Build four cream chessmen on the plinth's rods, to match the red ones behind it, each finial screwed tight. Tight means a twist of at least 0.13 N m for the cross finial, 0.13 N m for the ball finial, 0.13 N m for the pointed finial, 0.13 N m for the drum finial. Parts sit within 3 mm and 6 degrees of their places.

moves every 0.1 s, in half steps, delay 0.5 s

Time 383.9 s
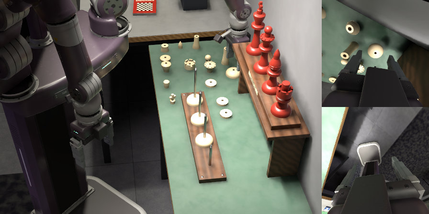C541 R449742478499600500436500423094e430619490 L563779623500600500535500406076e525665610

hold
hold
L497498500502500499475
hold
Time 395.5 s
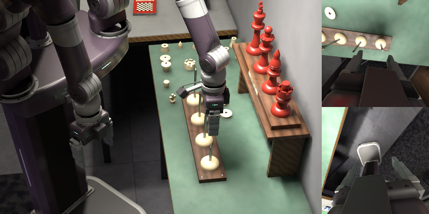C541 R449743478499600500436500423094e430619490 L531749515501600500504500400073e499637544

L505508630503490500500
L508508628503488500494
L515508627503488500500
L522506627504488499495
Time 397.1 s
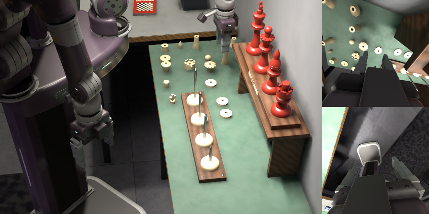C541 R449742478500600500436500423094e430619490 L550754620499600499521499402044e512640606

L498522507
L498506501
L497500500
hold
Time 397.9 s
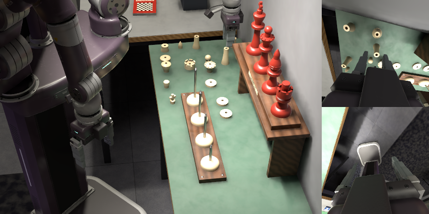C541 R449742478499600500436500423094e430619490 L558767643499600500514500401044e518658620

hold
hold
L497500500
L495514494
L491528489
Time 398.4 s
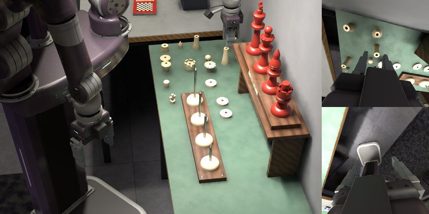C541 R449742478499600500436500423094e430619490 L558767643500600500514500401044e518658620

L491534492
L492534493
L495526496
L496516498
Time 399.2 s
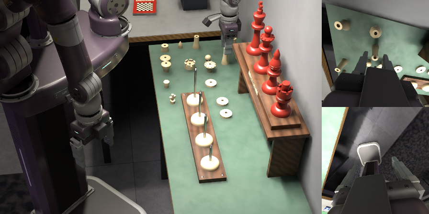C541 R449742478499600500436500423094e430619490 L556776641499600500514500401044e519663620

L499498498
hold
hold
L497498500
L497498500500500500493
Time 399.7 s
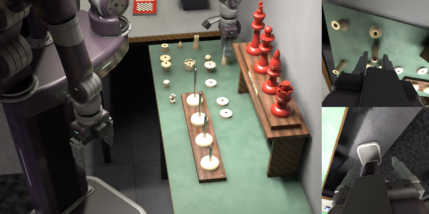C541 R449742478499600500436500423094e430619490 L556777641500600500514500401044e519664620

L497498500500500500504
hold
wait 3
L494480492500502500500
L488458481
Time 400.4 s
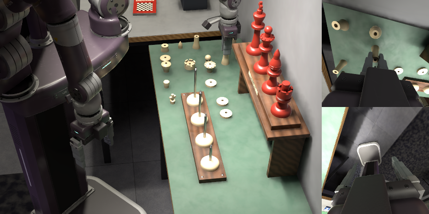C541 R449742478499600500436500423094e430619490 L556777641500600500514500401018e519664620

L478438459500498500500
L470428435498494501500
L462426418498494501500
L456430410498494501500
L453434407
L455436406
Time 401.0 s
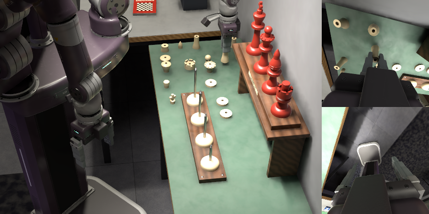C541 R449742479499600500436500423094e430619490 L555771639500600501513501401018e518660619

L454436404
L454436404497502502500
L454436401497506502500
L454438404498508501500
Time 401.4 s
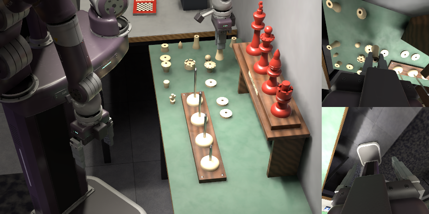C541 R449743478499600500436500423094e430619490 L547756621501600501517501402018e512642608

L456440410498508501500
L459444418496510501500
L469458438496508501500
L478472459498506501500
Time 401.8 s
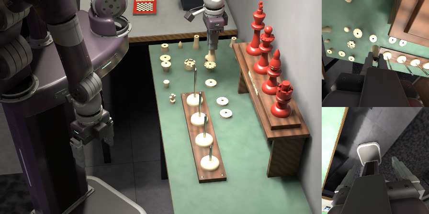C541 R449742478499600500436500423094e430619490 L537743601500600501516501401018e502627595

L488486479
hold
hold
hold
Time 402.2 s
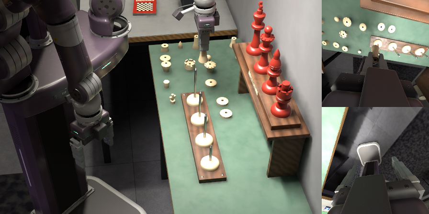C541 R449743478499600500436500423094e430619490 L528731583501600501510501400018e489617584

L487508500
L478520497
L480522497
L486518498
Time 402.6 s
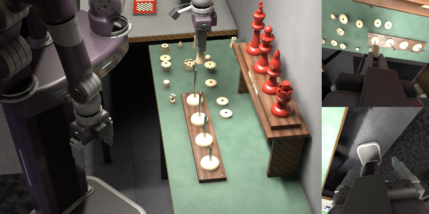C541 R449743478499600500436500423094e430619490 L526728579500600501508501400018e484615582

hold
L497502500
hold
hold
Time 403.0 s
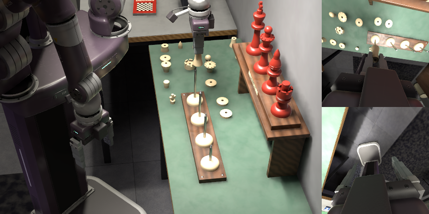C541 R449742478499600500436500423094e430619490 L524731579500600501508501400018e485616582

hold
L498498501
L500502503
L500504503
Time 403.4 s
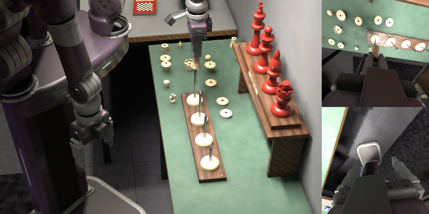C541 R449742478499600500436500423094e430619490 L523733579500600500508500400018e486617582

L500504503
L498504501
L497508500
L497510500
L498510501
L498508501
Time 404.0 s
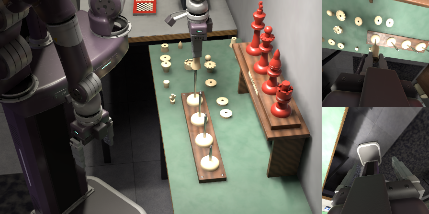C541 R449742478499600500436500423094e430619490 L523734579500600500508500400018e487617582

L497508500
L497506500
hold
hold
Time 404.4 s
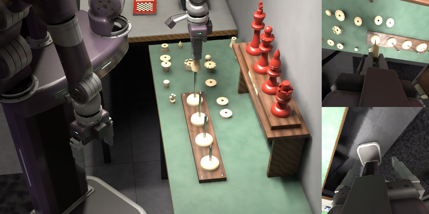C541 R449743478499600500436500423094e430619490 L523737579500600500508501400018e489618582

hold
L500516500
L500538500
L500556500
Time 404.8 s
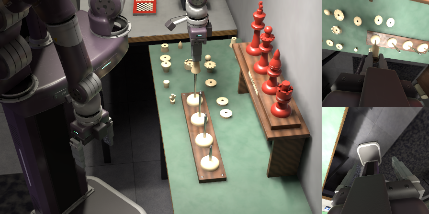C541 R449742478499600500436500423094e430619490 L523738579500600500508500400018e490619581

L498568501
L498574501
L500574500
L500564500
L500552500
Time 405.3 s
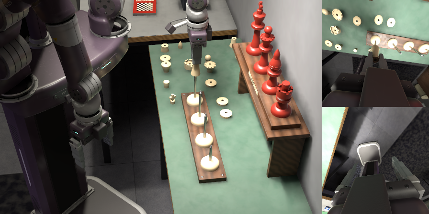C541 R449742478500600500436500423094e430619490 L523742579500600501508501400019e493622581

L500532500
L500518500
L500506500
hold
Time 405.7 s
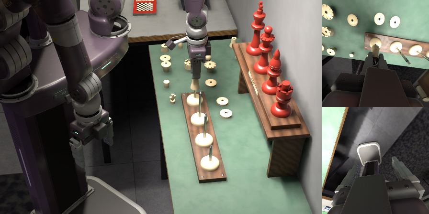C541 R449742478500600500436500423094e430619490 L523760579500600500508501400019e507636580

hold
L500498500500500500520
hold
hold
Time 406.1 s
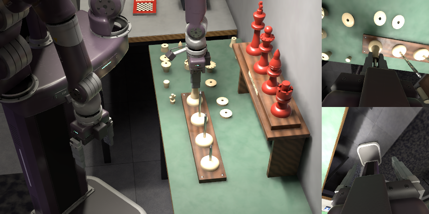C541 R449742478499600500436500423094e430619490 L523766579500600500508500400018e510640580

hold
L497494500
L497476500
L496452501
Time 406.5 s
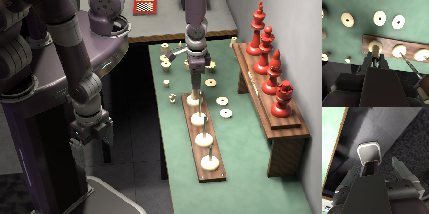C541 R449742478499600500436500423094e430619490 L523767579500600500508500400037e510641580

L497422502
L498402504
L498404517
L499426534498498501500
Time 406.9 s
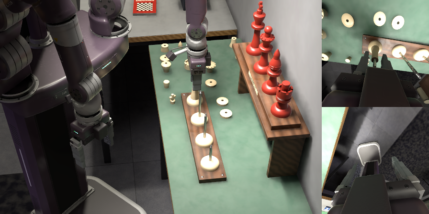C541 R449743478499600500436500423094e430619490 L523766579500600500508500400038e510641580

L502460562500494503500
L505494585501490502500
L507520604501488502500
L504536613501488502500
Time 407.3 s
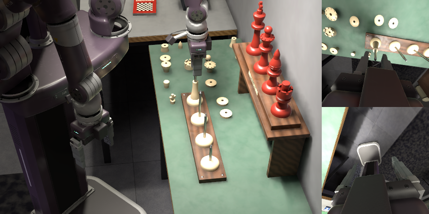C541 R449743478499600500436500423094e430619490 L523749580501600500508500400038e500628581

L503542619503490500500
L504540616504494499503
L504540616
L503542619
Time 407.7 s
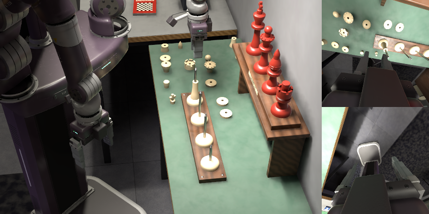C541 R449743478499600500436500423094e430619490 L524743594500600499513499401038e494622588

L503542619
L504540616502504499500
L504540616502508499500
L504542616503510500503
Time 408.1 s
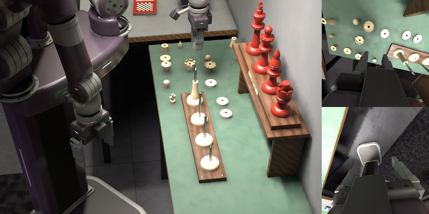C541 R449742478499600500436500423094e430619490 L526751618500600499519499402041e499630604

L503538609504510499500
L503534599504510499500
L502526577503510500500
L499518551503508500500
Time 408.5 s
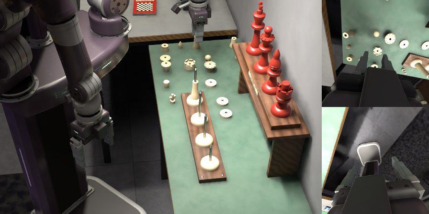C541 R449742479499600500436500423094e430619490 L528761644500600498517498401041e502641621

L498508524
hold
L498498501
hold
